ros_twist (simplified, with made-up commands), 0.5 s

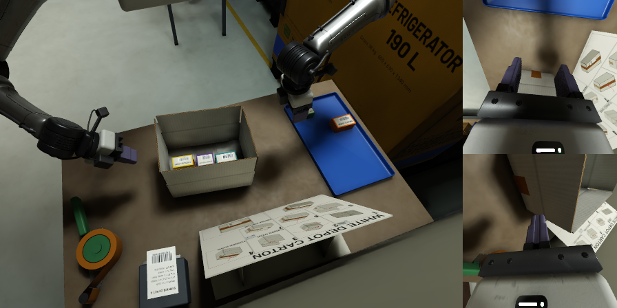R 414 -237 186, 9 66 -74, 10 74 67, 0. L 440 236 241, 1 21 -98, 100 -9 -1, 60. Base. Camera 820 -102 808, -46 18 -87, 33 94 2

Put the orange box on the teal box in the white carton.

right_twist: {linear: {x: 0.000, y: 0.000, z: 0.000}, angular: {x: 0.00, y: 0.00, z: 0.00}}
right_gripper: {position: 0.000}
left_twist: {linear: {x: -0.020, y: 0.225, z: -0.075}, angular: {x: 0.22, y: -0.03, z: 0.06}}
left_gripper: {position: 0.078}
cmd_vel: {linear: {x: 0.000, y: 0.000}, angular: {z: 0.000}}
